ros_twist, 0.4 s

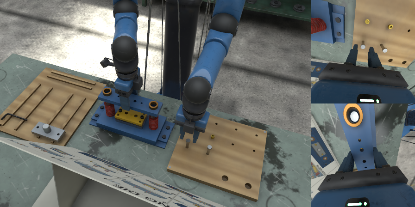R 502 -86 120, 0 1 -100, -99 14 0, 56. L 571 138 71, 0 0 -100, 14 99 0, 33. Base. Camera 1111 138 842, -64 -14 -75, -22 98 1

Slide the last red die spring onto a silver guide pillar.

right_twist: {linear: {x: 0.002, y: 0.000, z: -0.024}, angular: {x: 0.00, y: 0.00, z: 0.00}}
right_gripper: {position: 0.046}
left_twist: {linear: {x: 0.000, y: 0.000, z: 0.000}, angular: {x: 0.00, y: 0.00, z: 0.00}}
left_gripper: {position: 0.033}
cmd_vel: {linear: {x: 0.000, y: 0.000}, angular: {z: 0.000}}
